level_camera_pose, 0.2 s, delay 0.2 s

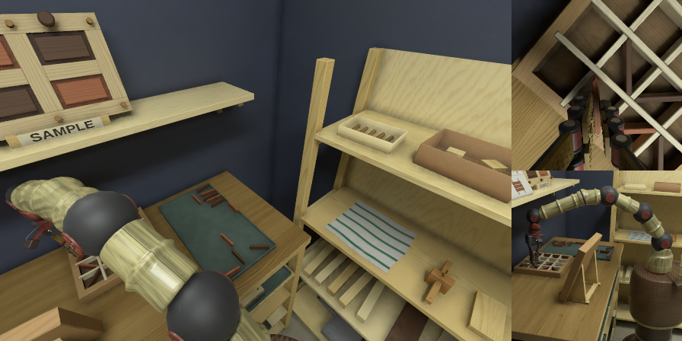R -608 702 500, 1 99 10, 100 -1 -7, 7. Base. Camera 771, 0 59 81, 100 -1 0
R348676375501599510600499493007 B500500500

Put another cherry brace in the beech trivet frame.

R348677376501600501600499493000
